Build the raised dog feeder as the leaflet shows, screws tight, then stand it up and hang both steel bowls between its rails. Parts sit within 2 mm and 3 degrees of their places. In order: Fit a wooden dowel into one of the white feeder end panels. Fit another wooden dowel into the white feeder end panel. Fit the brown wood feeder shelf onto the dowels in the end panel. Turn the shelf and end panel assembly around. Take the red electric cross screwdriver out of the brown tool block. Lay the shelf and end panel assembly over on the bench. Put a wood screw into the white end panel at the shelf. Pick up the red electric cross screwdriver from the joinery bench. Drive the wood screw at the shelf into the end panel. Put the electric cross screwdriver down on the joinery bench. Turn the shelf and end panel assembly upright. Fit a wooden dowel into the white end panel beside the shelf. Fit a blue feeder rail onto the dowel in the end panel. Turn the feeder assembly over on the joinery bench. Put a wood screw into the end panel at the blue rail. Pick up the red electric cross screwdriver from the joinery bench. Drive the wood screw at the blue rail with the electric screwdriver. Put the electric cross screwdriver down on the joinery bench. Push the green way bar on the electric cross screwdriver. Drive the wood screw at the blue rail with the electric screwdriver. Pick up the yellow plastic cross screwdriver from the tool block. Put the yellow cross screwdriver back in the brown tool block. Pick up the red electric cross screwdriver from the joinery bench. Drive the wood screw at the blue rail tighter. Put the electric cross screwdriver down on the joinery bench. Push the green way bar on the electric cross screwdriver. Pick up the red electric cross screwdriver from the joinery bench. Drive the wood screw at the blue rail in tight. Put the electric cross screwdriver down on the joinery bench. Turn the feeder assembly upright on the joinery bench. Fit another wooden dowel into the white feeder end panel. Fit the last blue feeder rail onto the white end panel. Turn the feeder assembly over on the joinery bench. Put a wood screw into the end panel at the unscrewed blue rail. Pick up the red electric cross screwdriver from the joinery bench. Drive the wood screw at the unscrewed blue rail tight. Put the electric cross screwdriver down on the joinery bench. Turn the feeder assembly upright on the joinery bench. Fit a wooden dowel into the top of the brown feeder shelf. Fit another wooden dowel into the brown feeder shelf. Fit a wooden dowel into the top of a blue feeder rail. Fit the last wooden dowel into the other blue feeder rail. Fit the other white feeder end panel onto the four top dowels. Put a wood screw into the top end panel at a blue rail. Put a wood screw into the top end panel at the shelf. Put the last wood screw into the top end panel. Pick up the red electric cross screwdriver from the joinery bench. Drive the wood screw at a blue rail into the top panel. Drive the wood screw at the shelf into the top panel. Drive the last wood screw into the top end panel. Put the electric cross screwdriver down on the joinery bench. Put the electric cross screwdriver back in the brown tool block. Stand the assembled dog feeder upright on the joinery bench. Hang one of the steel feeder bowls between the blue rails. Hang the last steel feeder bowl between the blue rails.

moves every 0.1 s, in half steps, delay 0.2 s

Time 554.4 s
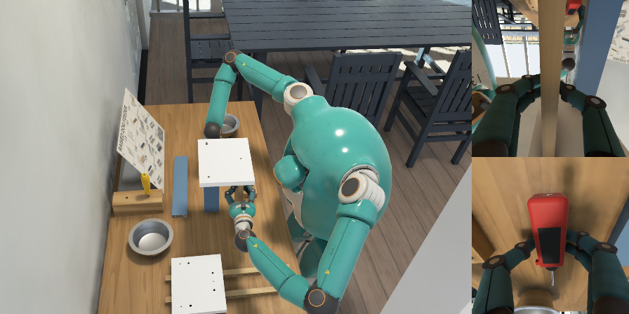C543 R483813573499599517400500491039t500471645i512528647m488528647e504707617 L510763496492503600400497493011t500514645i512486646m488487646e562748382

Rt500521493i500483495m500483495
Rt500533485i500471490m500471490
Rt500537481i500468487m500469487
Rt500537481i500468487m500468487
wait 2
R500480500
R500454497
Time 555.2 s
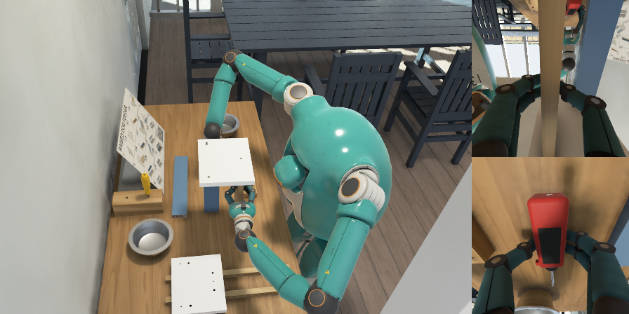C543 R483813573498599517400500491035t500474644i512526646m488526646e504707617 L510763496492503600400497493011t500514645i512486646m488487646e562748382

R497420490492504499500
R496396478483506497500
R492386466473508497500
R491386454463510497500
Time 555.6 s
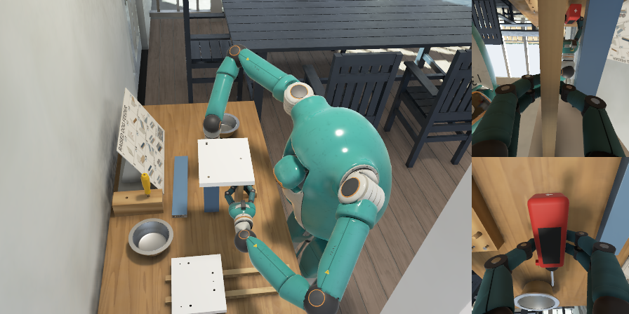C543 R483801572499599513400500493035t500474644i512526646m488526646e507702620 L510763496492503600400497493011t500514645i512486646m488487646e562748382

R489384448458512496500
R491386447458512496500
R491386447456510498500
R491384447454510499500
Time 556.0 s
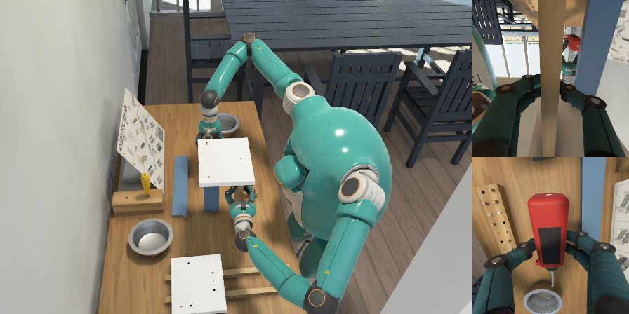C543 R481776561501599486400501500035t500474644i512526646m488526646e519694627 L510763496492503600400497493011t500514645i512486646m488487646e563748382

R495386449455510503500
R498384450455508506500
R502384452453506510500
R500384453451504511500
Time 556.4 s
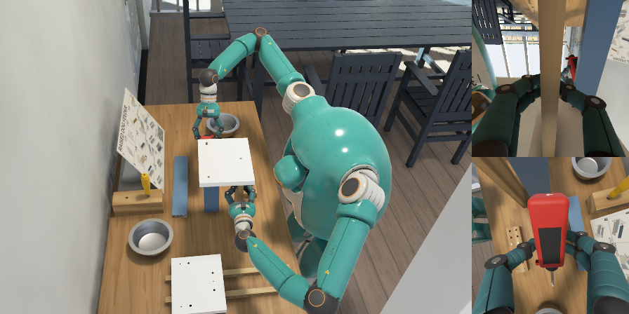C543 R480748548498587450400501507035t500474644i512526646m488526646e531689633 L510763496492503600400497493011t500514645i512486646m488487646e563748382

R502386452453504510500
R501386450453506510500
R502388449453506507500
R504388448455506506500
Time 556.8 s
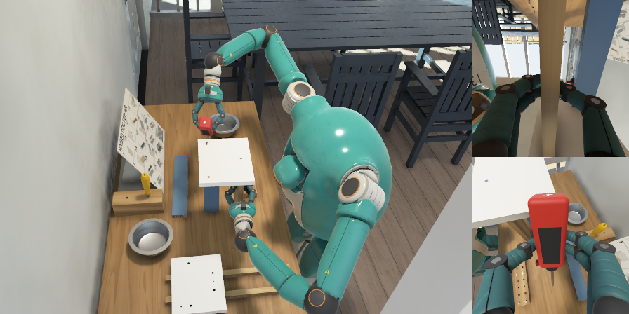C543 R480726538491567427401497510035t500474644i512526646m488526646e537688635 L510763496492503600400497493011t500514645i512486646m488487646e563748382

R504390448455506503500
R504392448455506503500
R504408455462506503500
R503424463468504504500
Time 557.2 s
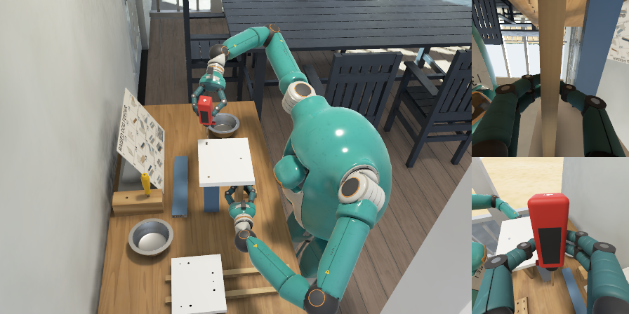C543 R480701526484539409401498516035t500474644i512526646m488526646e539688635 L510763496492503600400497493011t500514645i512486646m488487646e562748382

R501446474477504502500
R501466484486502501500
R501484492
R500494497498500501500
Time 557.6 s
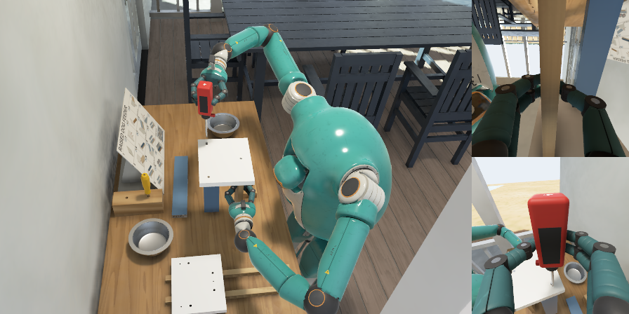C543 R481686519481519404402500520035t500474644i512526646m488526646e537687634 L510763496492503600400497493011t500514645i512486646m488487646e562748382

R502498499498500501500
hold
hold
hold
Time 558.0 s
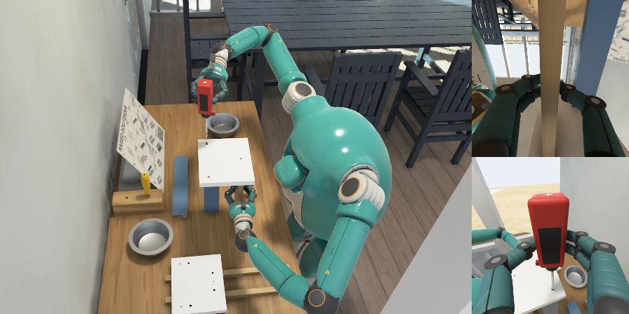C543 R481685518481517403402500519035t500474644i512526646m488526646e536687634 L510763496492503600400497493011t500514645i512486646m488487646e562748382

hold
R500502500
R500504500
R502510499
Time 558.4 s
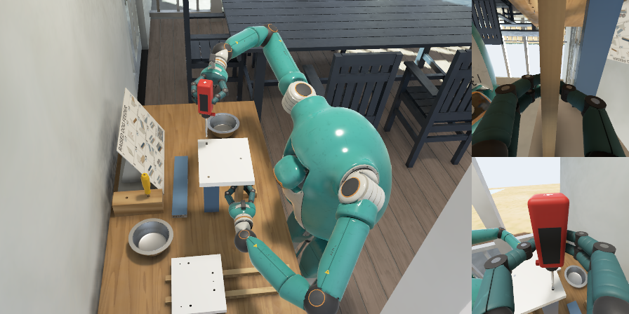C543 R481685518481517403402500519035t500474644i512526646m488526646e536687634 L510763496492503600400497493011t500514645i512486646m488487646e562748382

R503514498498500501500
R503514498
R502510499
R499506498
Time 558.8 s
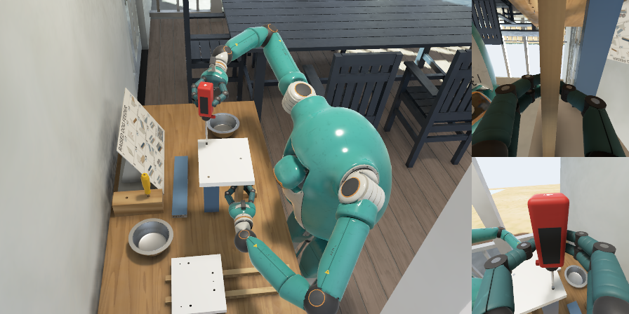C543 R481687518481516403402500519035t500474644i512526646m488526646e537687634 L510763496492503600400497493011t500514645i512486646m488487646e562748382

R500506497
R500506497
R500508497
R502508499
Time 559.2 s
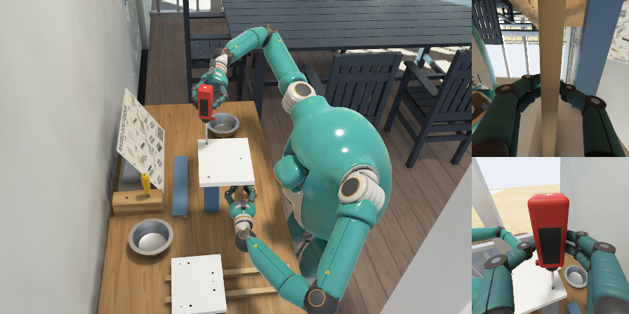C543 R481689517481516403402500519035t500474644i512526646m488526646e536687634 L510763496492503600400497493011t500514645i512486646m488487646e562748382

R503508500
R501510502
hold
R500508500
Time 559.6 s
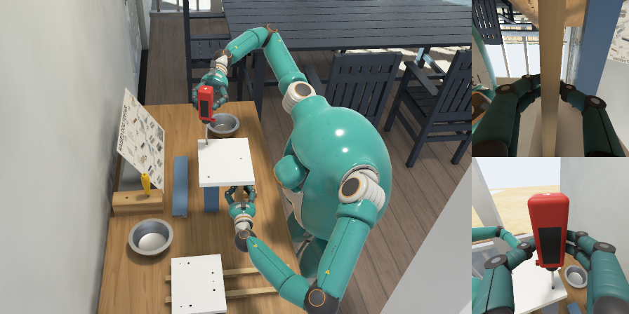C543 R481690517481516403402499520035t500474644i512526646m488526646e536687634 L510763496492503600400497492011t500514645i512486646m488487646e562748382

hold
hold
hold
hold
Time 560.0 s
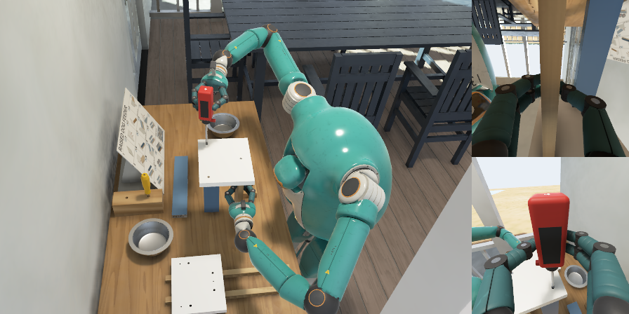C543 R481690517481516403402499519035t500474644i512526646m488526646e537687634 L510763496492503600400497492011t500514645i512486646m488487646e562748382

hold
hold
hold
R500514500
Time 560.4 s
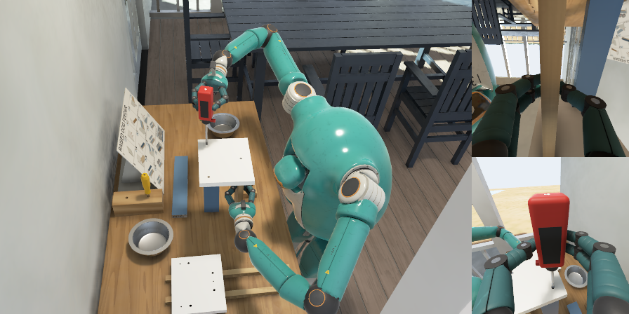C543 R481690517481516403402499519035t500474644i512526646m488526646e536687634 L510763496492503600400497492011t500514645i512486646m488487646e562748382

R500520500
hold
hold
R499512498
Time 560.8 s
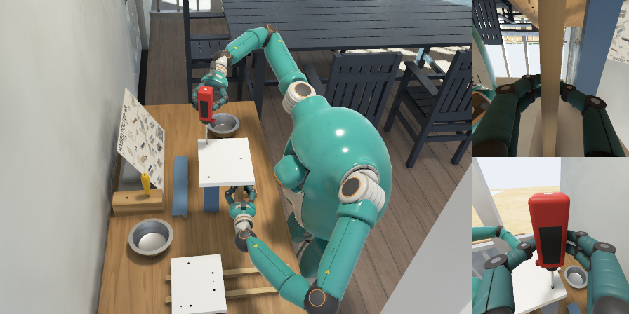C543 R481691517481515403402499519035t500474644i512526646m488526646e537687634 L510763496492503600400497492011t500514645i512486646m488487646e562748382

R499506498
hold
hold
hold
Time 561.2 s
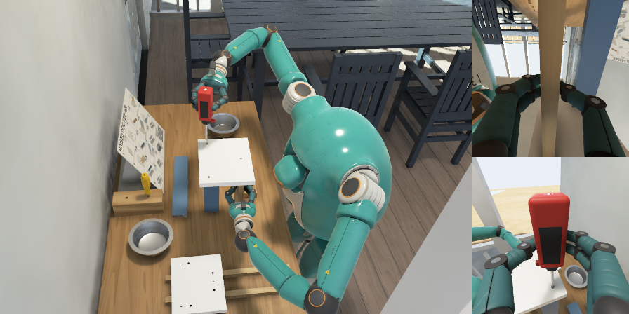C543 R481691517481516403402500519035t500474644i512526646m488526646e536687634 L511763496492503600400497493011t500514645i512486646m488487646e562749382

hold
hold
hold
hold
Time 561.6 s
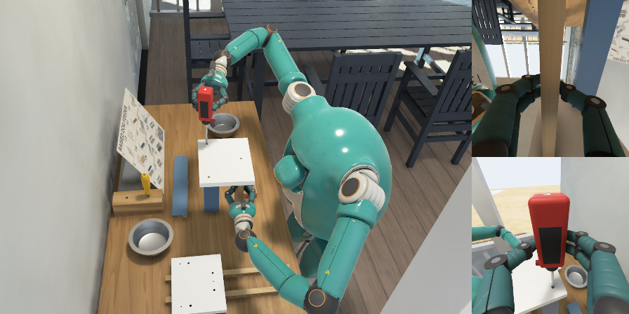C543 R481691517481516403402499519035t500474644i512526646m488526646e536687634 L510763496492503600400497492011t500514645i512486646m488487646e562748382

hold
hold
hold
hold
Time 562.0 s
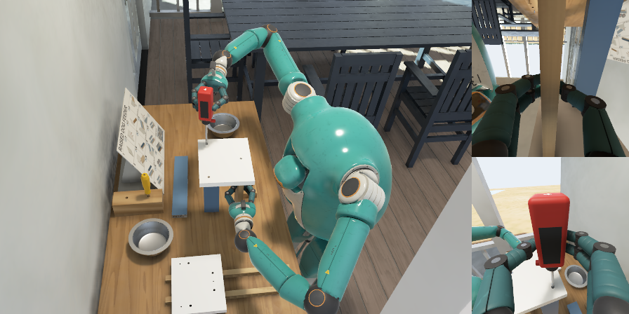C543 R481691517481516403402499519035t500474644i512526646m488526646e536687634 L510763496492503600400497492011t500514645i512486646m488487646e562748382

hold
hold
hold
hold
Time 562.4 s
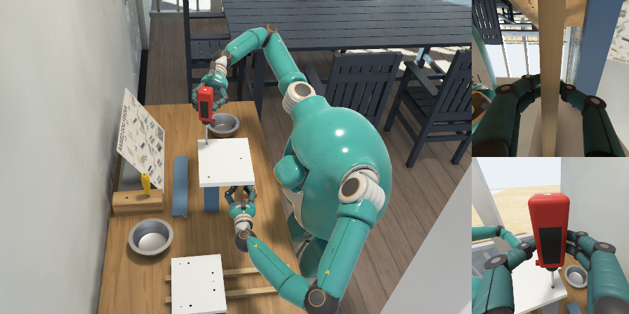C543 R481691517481516403402499519035t500474644i512526646m488526646e536687634 L510763496492503600400497492011t500514645i512486646m488487646e562748382

hold
hold
hold
R500508500
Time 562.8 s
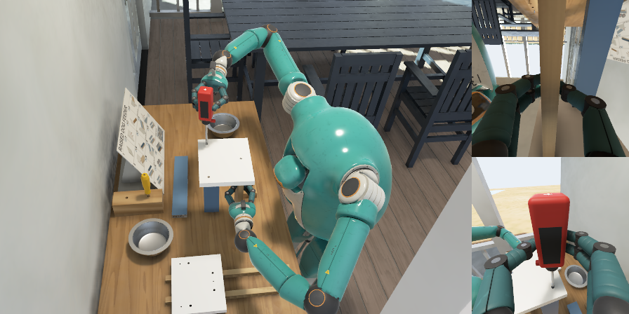C543 R481691517481516403402499519035t500474644i512526646m488526646e536687634 L510763496492503600400497492011t500514645i512486646m488487646e562748382

R500514500
R500520500
R500526500
R500528500
R499528498503500498500
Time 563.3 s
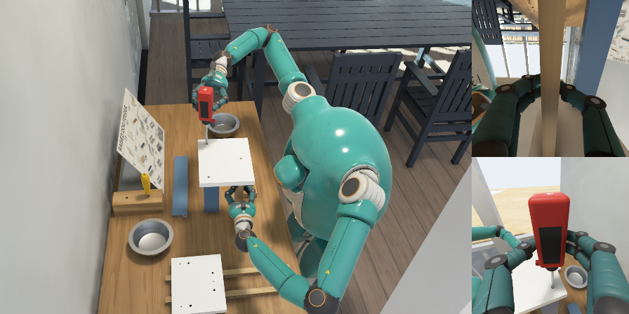C543 R481691517481515403402499519035t500474644i512526646m488526646e537687634 L510763496492503600400497492011t500514645i512486646m488487646e562748382

R499528498
R500530497
hold
hold
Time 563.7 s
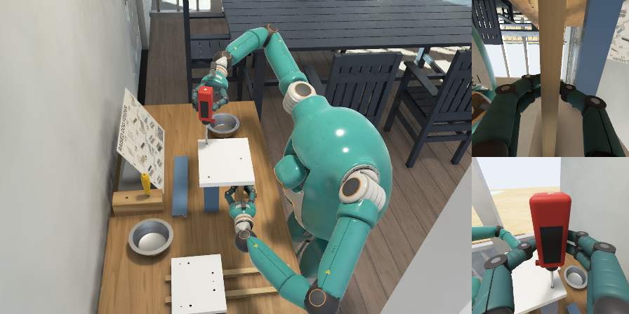C543 R481691517481514403402498519035t500475644i512527647m488527646e537687635 L511763496492503600400497492011t500514645i512486646m488487646e563748382

R499530498
hold
hold
R500530497
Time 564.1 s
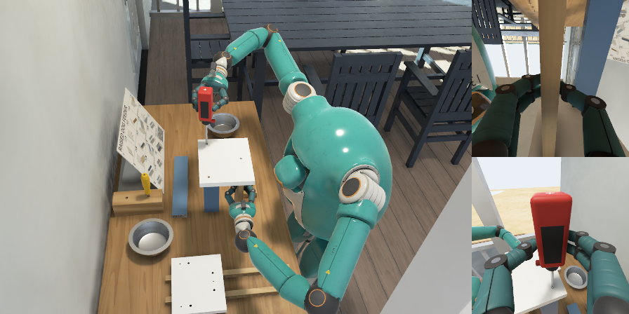C543 R481691517481514403402498519035t500475643i512527647m488527647e537687634 L511763496492503600400497492011t500514645i512486646m488487646e562749382

hold
hold
R499530498
hold
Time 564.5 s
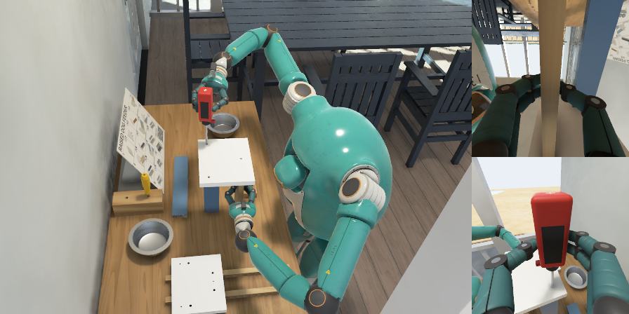C543 R481692517481515403402498519035t500476643i512528647m488528647e537688634 L511763496492503600400497492011t500514645i512486646m488487646e562749382

hold
hold
R499528498
hold
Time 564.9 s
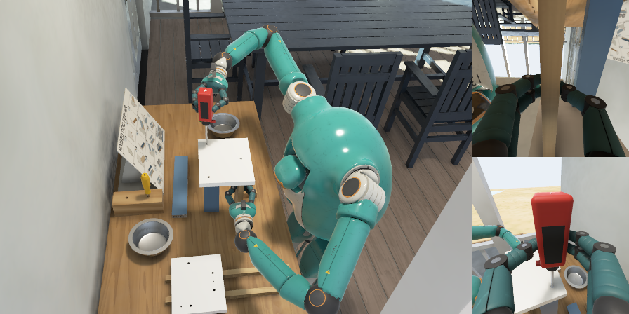C543 R481692517481515403402498519035t500476643i512528647m488528647e537688634 L511763496492503600400497492011t500514645i512486646m488487646e562749382

hold
hold
Rt500531485
hold
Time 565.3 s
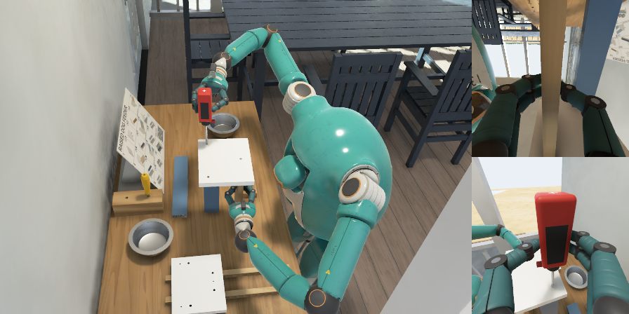C543 R482692517482515403402498518034t500478642i512530648m488530648e536688634 L510763496492503600400497492011t500515645i512486646m488487646e563748382

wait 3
R499520498
R499512498
R497498500
R498480501
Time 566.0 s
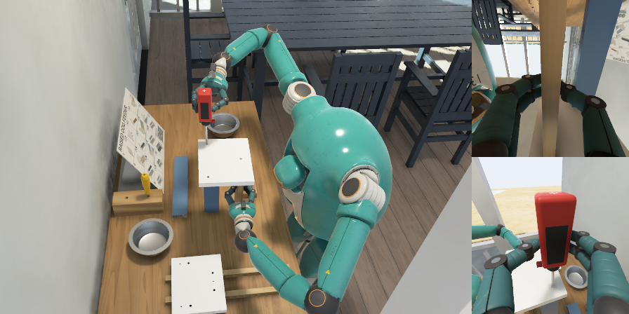C543 R482692517482515403402499518034t500478642i512530648m488530648e536688634 L510763496492503600400497492011t500515645i512486646m488487646e562748382

R501466502
R501460502t500534483i500466486
R500472500
R497484500
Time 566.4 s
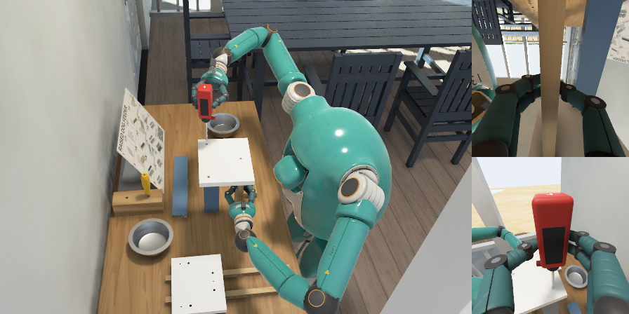C543 R482687517481516403402499519035t500476643i512529647m488528647e536687634 L510763496492503600400497493011t500514645i512486646m488487646e562748382

R497494500
hold
hold
hold
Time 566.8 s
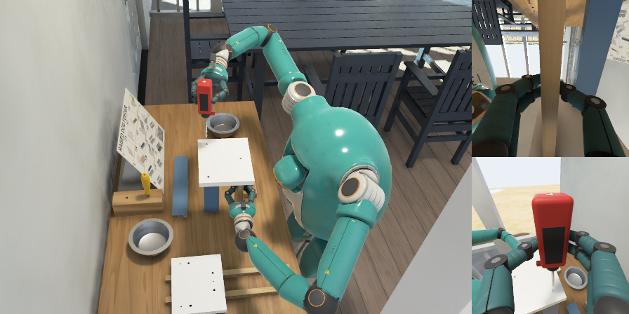C543 R481684517481516403402499519035t500477643i512529647m488528647e536687634 L510763496492503600400497492011t500514645i512486646m488487646e562748382

hold
hold
Rt500534483i500467487m500467487
R499504498
hold
R500504500
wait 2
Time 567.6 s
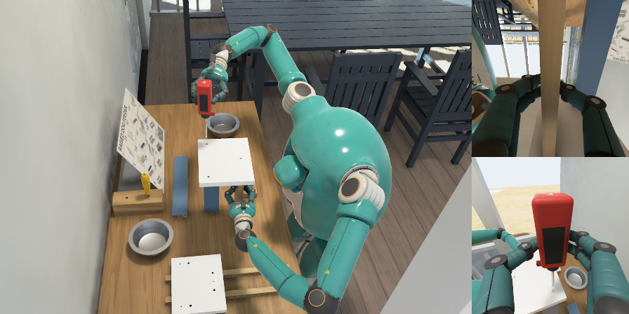C543 R481684517481516403402499519035t500477643i512529647m488528647e536687634 L510763496492503600400497492011t500514645i512486646m488487646e562748382

hold
R496500498 L496500498 B499500499
R491500494 L494500495 B496500497
R487500489500498500500 L488498491500498500500 B494501494
R485498486500496500500 L487498489500496500500 B492501492
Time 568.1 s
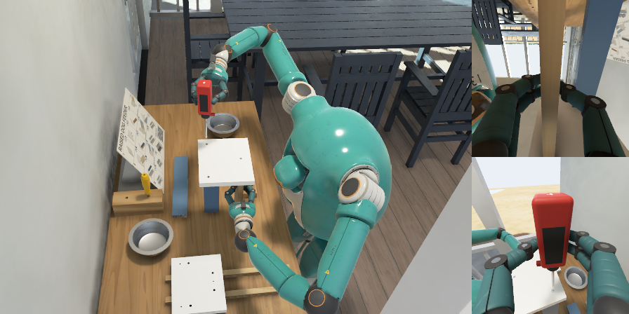C543 R481685517481516403402499520035t500477643i512529647m488528647e536687634 L510763496493503600400497493011t500514645i512486646m488487646e562748382

R479498481500496500500 L484498485500496500500 B490501490
R473500477500496500500 L480500483501496502500 B488501488
R472500476500494500500t500535482 L477498482501494502500 B486502486
R471500474500494500500 L476498481500492500500 B485502486
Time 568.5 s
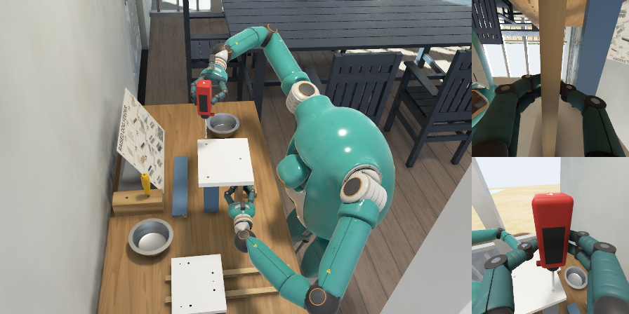C543 R481685517481516403402500519035t500477643i512529647m488528647e537687633 L510763496493503600400497493011t500514645i512486646m488487646e564748383

R470500472500496500500 L475498479498494501500 B485502486
R468500474500496500500e458498476 L473498477500494500500 B485502485
R468500474500494500500e462494476 L475498479500494500500 B485502485
R471498474498494501500 L476498481500494500500 B485502485
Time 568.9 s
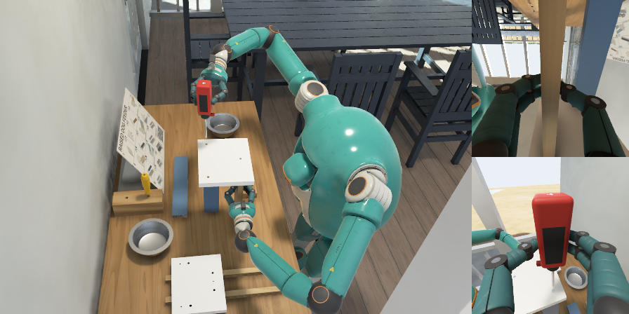C543 R481685517481517403402500520035t500477643i512529647m488529647e539687631 L510763496493503600400497493011t500514645i512486646m488487646e565748385

R474500475498496501500 L479498481500494500500 B486501487
R475498479500496500500 L480498483 B488501488
R478498484500496500500 L482498486501496502500 B490501490
R481500484 L485498489501496502500 B492501491
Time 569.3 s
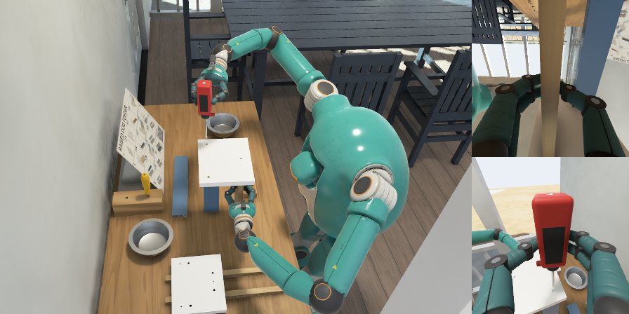C543 R481685517481516403402499520035t500477643i512529647m488529647e542687629 L510763496492503600400497492011t500514645i512486646m488487646e567748386

R488502487500498500500 L488498491 B493501493
R492498493 L494498495
R496500498
R497500500500500500500
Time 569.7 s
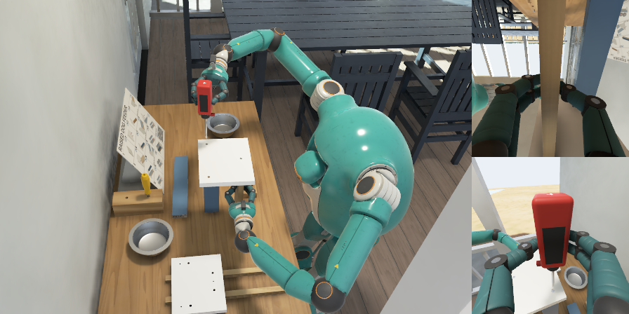C543 R481685517480516403402499520035t500477643i512529647m488529647e544687628 L511763496493502600400497493011t500514645i512486646m488487646e567748387

R498500501
hold
hold
R501500504503500500500
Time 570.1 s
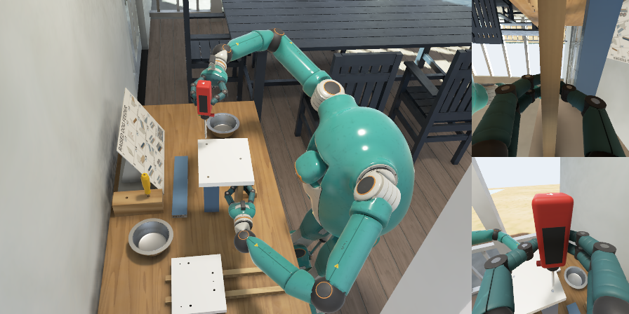C543 R481685517481516403402499520035t500477643i512529647m488529647e543688627 L510763496493502600400497493011t500514645i512486646m488487646e567748387

R500506510507500500500
R501530524519500499500
R503558538530500500500
R504582549537500500500
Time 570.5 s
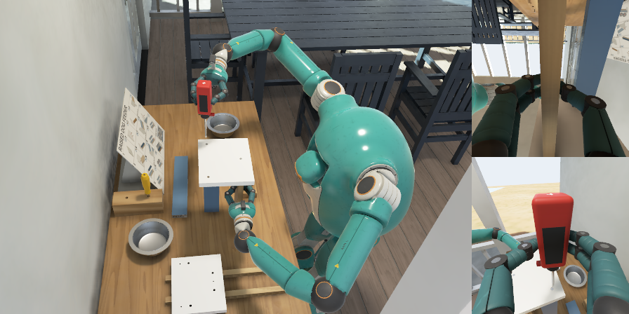C543 R481685518481519404402499520035t500477643i512529647m488529647e544687627 L510763496493502600400497493011t500514645i512486646m488487646e567748387

R503598555542500499500
R501604556544500500500e515490507
R500604554544500500500
R503600552544498500500
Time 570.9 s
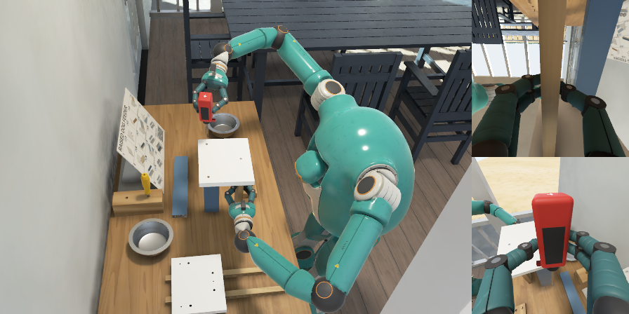C543 R481703528481543412402494519035t500477643i512529647m488528647e548686630 L510763496493502600400497493011t500514645i512486646m488487646e567748387

R503606552544498500500t500535481i500468488m500467488
R502604550542500496500
R501604549539500496500
R500606544536498496500e481502487
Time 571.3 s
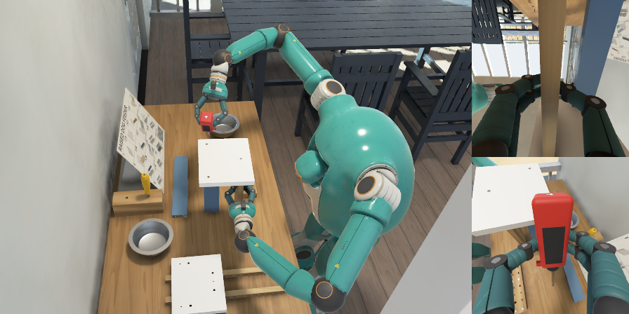C543 R481726540481569430402488515035t500477643i512529647m488529647e549685630 L510763496493502600400497493011t500514645i512486646m488487646e568748387

R501606542535496494500
R501604542536496496500
R502606543538496494500
R505606544539494496500e463514473
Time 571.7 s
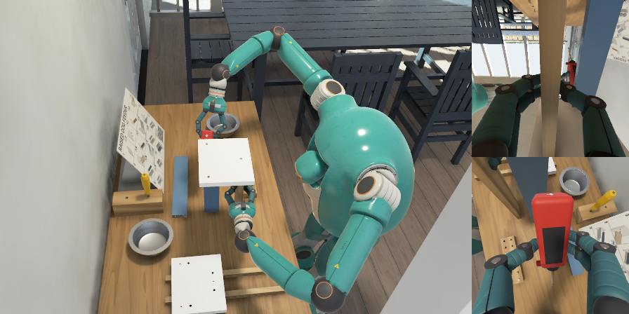C543 R481750550485586452401488510035t500477643i512529647m488529647e545687628 L510763496493502600400497493011t500514645i512486646m488487646e567748387

R508608544542492499500e462510468
R508608544542490499500
R508608544542490499500
R508608544542490499500
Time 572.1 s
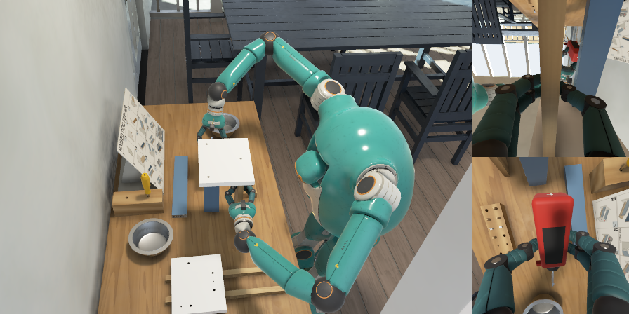C543 R482774560489597478401489503035t500477643i512529647m488529647e537690623 L510763496493502600400497493011t500514645i512486646m488487646e568748387

R507602540537490500500e453536453
R505592531530492500500t500536480e458536456
R503576520520496500500e470538465
R502556509510498500500e481532477
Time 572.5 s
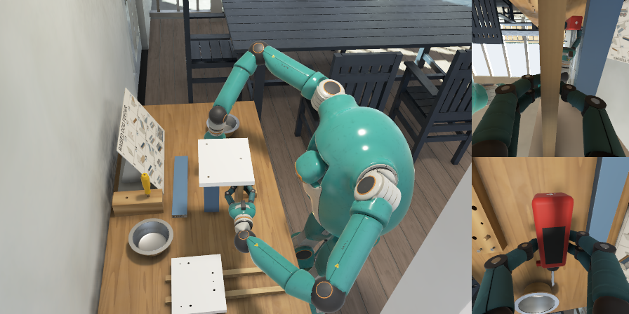C543 R483798570490599507401491492035t500477643i512529647m488529647e527697614 L510763496493502600400497493011t500514645i512486646m488487646e568748387

R500536503e489520488
R503524500
R502510499
hold
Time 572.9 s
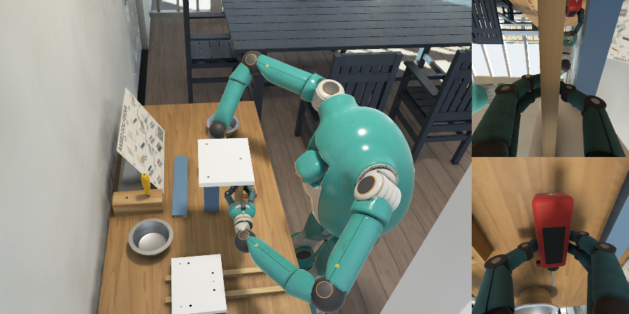C543 R483812573490598516401492489035t500477643i512529647m488529647e522704608 L510763496493502600400497493011t500514645i512486646m488487646e568748387

hold
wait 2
R503502500t500528486i500475492m500475492
Rt500510496i500491498m500491498
Rt500499500i500501500m500501500
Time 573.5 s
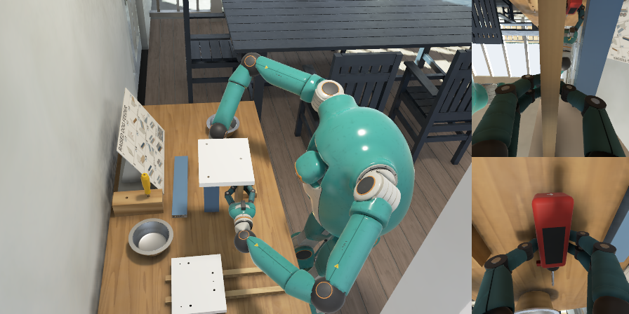C543 R483813573490598516401491489035t500477643i512529647m488529647e522705608 L510763496493502600400497493011t500514645i512486646m488487646e567748387

Rt500498500i500502500m500502500
R500500500t500497500i500503500m500503500
R500500500t500496500i500503500m500503500
Rt500487502i500510499m500509499
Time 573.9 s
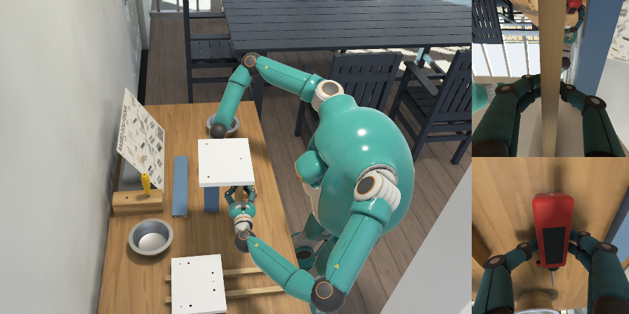C543 R484813573490598516401491489039t500475643i512531648m488531647e522705608 L510763496493502600400497493011t500514645i512486646m488487646e567748387

Ri500507499m500508499
Rt500491502m500505499
Rt500496501
hold
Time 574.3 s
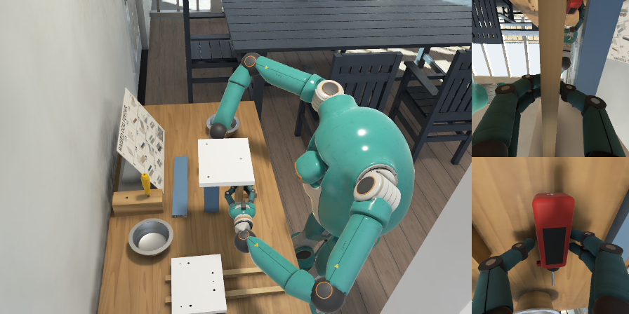C543 R484814573490598516401492489057t500464644i512538647m488538647e522705608 L510763496493502600400497493011t500514645i512486646m488487646e567748387

Rt500499500
R500498500t500499500
R502490499
R503478498
R504460492
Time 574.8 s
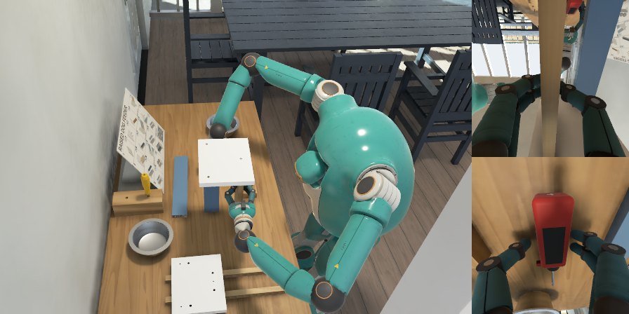C543 R484813573490598516401492489062t500460645i512540647m488539646e522705608 L510763496493502600400497493011t500514645i512486646m488487646e567748387

R506448491
R506452491
R504466495
R502484499
